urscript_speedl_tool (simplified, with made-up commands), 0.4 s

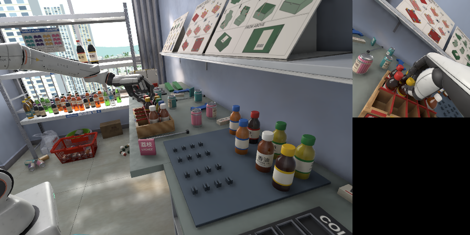R -181 253 890, 45 89 10, 87 -46 19, 24, tips 21 43 177, 34 87 178, 9 89 178, -14 60 80, -31 60 72. Base. Camera 1219, -3 39 92, 100 8 0

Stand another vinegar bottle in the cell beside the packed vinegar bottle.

speedl(in_tool([-0.003, 0.028, -0.054, 0.00, 0.00, 0.00]), a=5)
rq_move(186)
set_thumb([0.000, -0.018, 0.001])
set_index([0.001, 0.023, 0.000])
set_middle([0.000, 0.020, 0.001])
set_ring([0.001, -0.007, 0.009])
set_little([-0.002, -0.001, 0.006])
set_base([0.000, 0.000, 0.000])
